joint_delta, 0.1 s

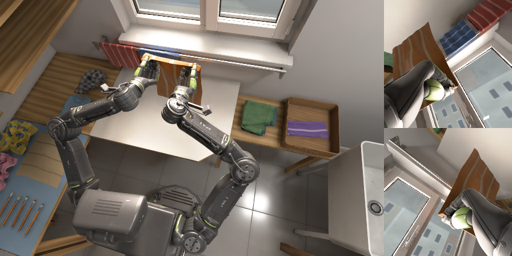R joints 121 24 -80 88 56 -83 -116, 606 -91 1314, 96 0 27, 27 2 -96, 0, tips 14 38 125, 18 49 125, 4 47 126, -12 47 122, -28 49 110. L joints 126 26 -87 88 60 -78 -116, 614 106 1311, 96 0 26, -26 -1 96, 0, tips 14 -40 125, 22 -48 125, 4 -47 125, -13 -47 122, -28 -49 110. Torso joints 331. Base. Camera 142 -238 1887, 36 16 -92, 25 -97 -7

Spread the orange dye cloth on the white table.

R488489495466495520483500t503526489i501486495m501494497r500500500l500501500 L486487497463496518484500t503475489i498511495m501506497r500500500l500500500 B500500500
